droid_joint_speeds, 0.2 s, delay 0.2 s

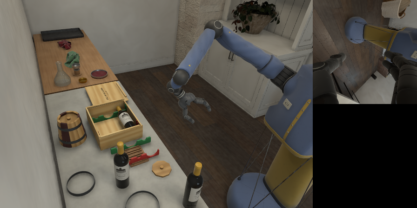R joints 123 27 -135 94 -75 71 -37, 655 -183 210, -67 24 -70, -73 -3 68, 108, tips 0 -66 176, 15 65 178, -15 64 178. Torso joints 618. Base. Camera 1226 854 1101, -21 -78 -59, -97 23 5

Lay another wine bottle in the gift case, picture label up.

[0.00, 0.00, 0.00, 0.00, 0.00, 0.00, -0.01, 0.29, 0.000, 0.000, 0.000, 0.000, 0.000, 0.000, 0.000, 0.000, 0.000, 0.000, -0.189, 0.188, -0.11]
